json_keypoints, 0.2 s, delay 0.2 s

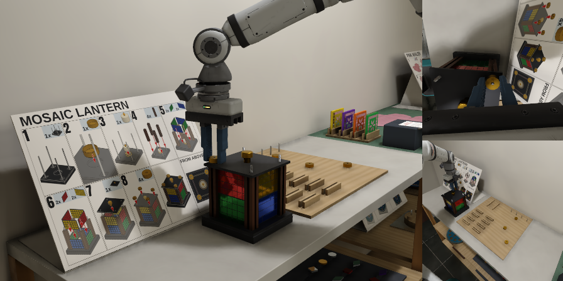R 640 332 155, 0 0 -100, 100 0 0, 24. Camera 119 1107 423, 55 -80 -24, -83 -56 -2
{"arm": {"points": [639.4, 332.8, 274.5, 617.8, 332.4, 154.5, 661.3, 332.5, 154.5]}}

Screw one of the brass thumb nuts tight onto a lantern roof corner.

{"arm": {"points": [639.6, 331.9, 275.2, 619.3, 352.8, 155.2, 659.6, 310.4, 155.2]}}
